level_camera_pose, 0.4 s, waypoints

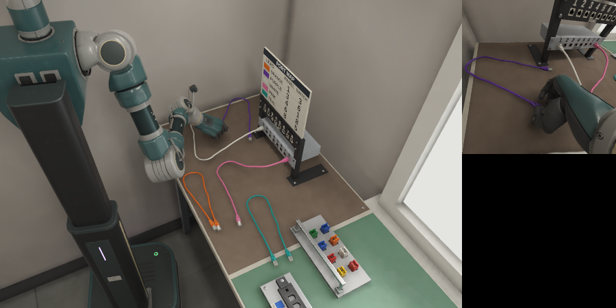R -65 1066 1131, 6 91 41, 98 4 -21, 7, tips 18 31 106, 18 63 108, 6 43 74, -10 40 66, -21 39 60. Base. Camera 1908, 0 73 68, 100 0 0
R484767533506591541598504479007t500500500i500500500m500500500r500500500l500500500 B500500500

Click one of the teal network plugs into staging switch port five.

R482762545495592539598496521008i500499500l501500499
